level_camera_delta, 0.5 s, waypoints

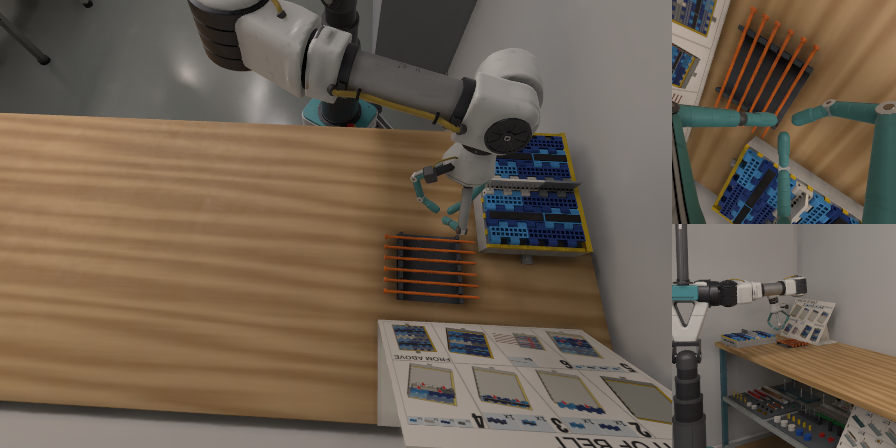R 212 596 221, -2 96 -27, 7 27 96, 19, tips 0 -16 167, 14 9 167, -13 7 167. Base. Camera 682, 0 94 34, 100 0 0

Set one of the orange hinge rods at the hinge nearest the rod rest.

R485535478497500500501t500500500i500500500m499501500 B500500500
